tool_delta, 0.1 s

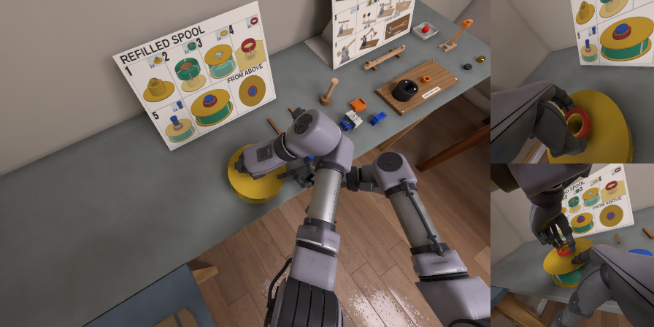R 133 589 168, -70 54 -47, -55 3 84, 73, tips 15 -12 123, 26 107 124, 5 43 74, -11 40 66, -27 38 60. L 28 566 238, 1 100 0, 100 -1 5, 52, tips 15 -14 124, 23 -80 125, 5 -80 125, -12 -43 56, -28 -40 51. Base. Camera 646, -1 92 40, 100 1 0

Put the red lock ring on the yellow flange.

R495497505502499504498t500500500i500499500m500500500r500500500l500500500 L498501501501500554486t501482497i499509499m500509498r500500500l500500500 B500500500
